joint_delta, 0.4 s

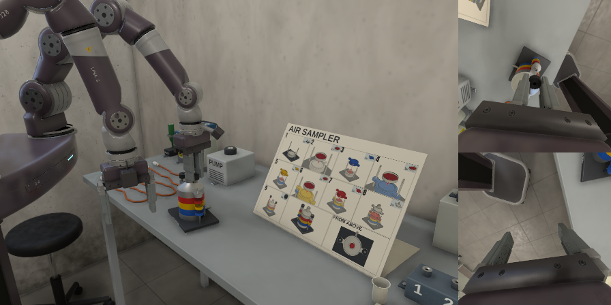R joints -24 20 24 121 0 15 87, 332 -67 148, 0 0 -100, 89 46 0, 92. L joints -10 30 24 91 0 35 146, 469 116 162, 0 0 -100, -70 -71 0, 24. Torso joints 812. Base. Camera 556 -794 523, 1 95 -31, 100 -2 -3

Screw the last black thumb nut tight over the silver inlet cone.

R500500500499501500499500 L498506500495500499502495 B500500500
